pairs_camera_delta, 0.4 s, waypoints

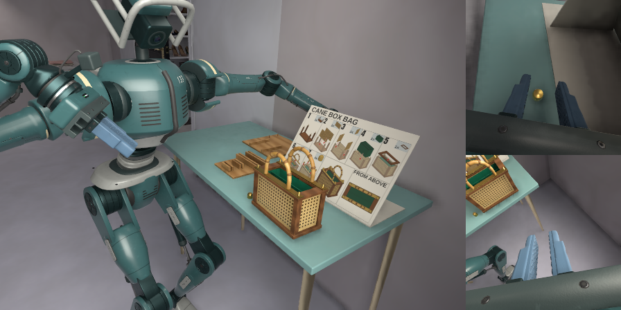R -190 -15 535, 68 64 36, 12 39 -91, 17. L 463 23 1169, 22 88 -43, -95 10 -28, 35. Base. Camera 1321, 2 -92 -40

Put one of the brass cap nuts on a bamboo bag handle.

R: position x=+0 y=+0 z=+0 | L: position x=+0 y=+45 z=+14 rotation rx=+0.0 ry=+0.0 rz=-0.2 | base forward=+0 left=+0 turn_left=+0.0
